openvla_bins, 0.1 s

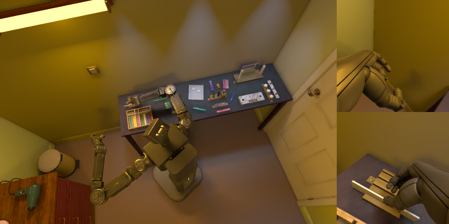R -329 -90 1785, -25 50 83, -22 -86 46, 13, tips 13 26 104, 20 52 105, 5 52 106, -8 34 55, -18 33 50. L -528 173 1500, 17 -39 91, 99 9 -15, 24, tips 13 -14 91, 13 -65 92, 5 -36 62, -8 -34 55, -18 -33 50. Base. Camera 1586, -8 -45 -89

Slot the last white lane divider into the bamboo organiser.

128 128 128 128 128 128 42 128 128 128 128 128 128 128 128 128 128 128 128 128 128 128 128 128 128 128 128 128 76 128 128 128 128 128 128 128 128 128 128 128 128 128 128 128 128 128 128
